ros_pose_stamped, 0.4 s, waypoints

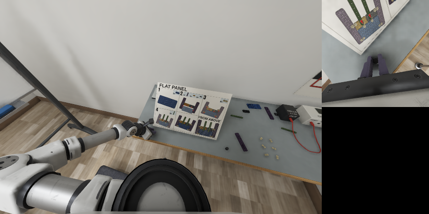R 613 53 17, 38 -47 -80, -79 -61 -1, 15. Base. Camera 247 0 686, 65 0 -76, 0 -100 0
pose: {position: {x: 0.6129, y: 0.0526, z: 0.0175}, orientation: {x: 0.850, y: -0.419, z: 0.289, w: 0.137}}
gripper: {position: 0.0154}
base: {forward: 0.0000, left: 0.0000, turn_left: 0.000}

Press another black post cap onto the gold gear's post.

pose: {position: {x: 0.6167, y: 0.0574, z: 0.0276}, orientation: {x: 0.850, y: -0.418, z: 0.288, w: 0.137}}
gripper: {position: 0.0002}
base: {forward: 0.0002, left: 0.0000, turn_left: 0.000}
